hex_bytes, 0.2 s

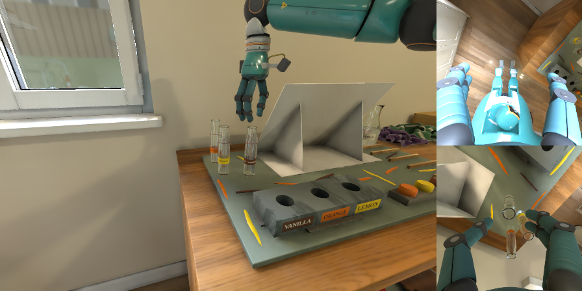R 96 89 476, 1 100 0, -64 0 -77, 55, tips 0 -37 145, 12 35 147, -12 35 147. L -223 -138 154, -1 100 0, 70 0 72, 126, tips 0 75 145, 12 -74 147, -12 -74 147. Base. Head -46 21. Camera 291, 0 36 93, 100 0 0

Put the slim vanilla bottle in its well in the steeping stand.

7F67F785B80080080090F800800800800800800800800800800800800800800800000800800800800800800800800800800800800800800
